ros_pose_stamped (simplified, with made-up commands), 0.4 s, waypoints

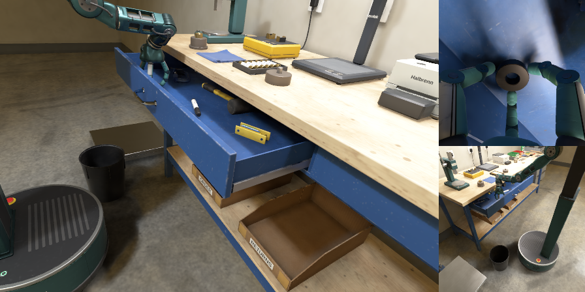R 545 60 771, 0 0 -100, 50 -87 0, 59, tips 0 -39 152, 32 19 152, -32 18 152. Camera 194 -991 1138, 48 71 -51, 85 -52 9
pose: {position: {x: 0.5453, y: 0.0597, z: 0.7706}, orientation: {x: 0.966, y: 0.258, z: 0.000, w: 0.001}}
gripper: {position: 0.0588}
thumb: {thumb_x: 0.0000, thumb_y: -0.0391, thumb_z: 0.1521}
index: {index_x: 0.0321, index_y: 0.0186, index_z: 0.1519}
middle: {middle_x: -0.0320, middle_y: 0.0185, middle_z: 0.1518}

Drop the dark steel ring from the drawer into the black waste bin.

pose: {position: {x: 0.5453, y: 0.0599, z: 0.7615}, orientation: {x: 0.966, y: 0.257, z: 0.000, w: 0.001}}
gripper: {position: 0.0381}
thumb: {thumb_x: 0.0000, thumb_y: -0.0327, thumb_z: 0.1523}
index: {index_x: 0.0295, index_y: 0.0171, index_z: 0.1522}
middle: {middle_x: -0.0288, middle_y: 0.0165, middle_z: 0.1517}
